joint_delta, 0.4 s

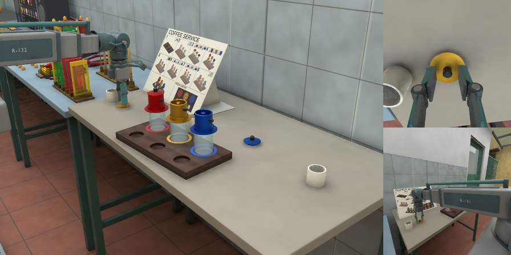R joints -11 83 60 60 0 -84 20, 615 107 32, 0 0 -100, -16 -99 0, 32. Torso joints 637. Base. Camera -68 -1295 585, 54 74 -41, 81 -59 -2

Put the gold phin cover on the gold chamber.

R500495500500500505500476
